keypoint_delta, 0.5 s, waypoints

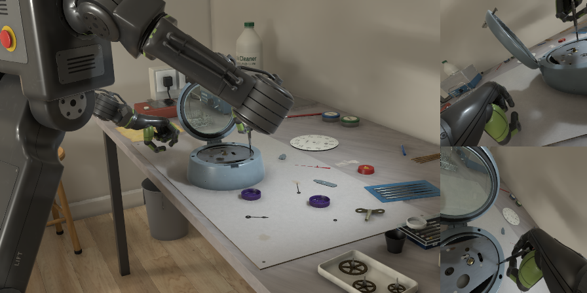R 62 431 1334, 12 99 4, 65 -10 76, 0, tips 18 36 106, 19 53 108, 7 45 62, -10 43 56, -22 42 51. L -171 528 1507, 37 93 -1, -79 31 -53, 3, tips 17 -34 107, 18 -60 107, 6 -43 74, -10 -40 66, -21 -39 59. Base. Camera 554, -1 33 94, 100 4 0

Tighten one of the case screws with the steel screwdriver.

R508499493496500513466500522t502512494i502488493m500500500r500500500l500500500 L500500500497502498504499503t500500500i500500500m500500499r500500500l500500500 B500500500
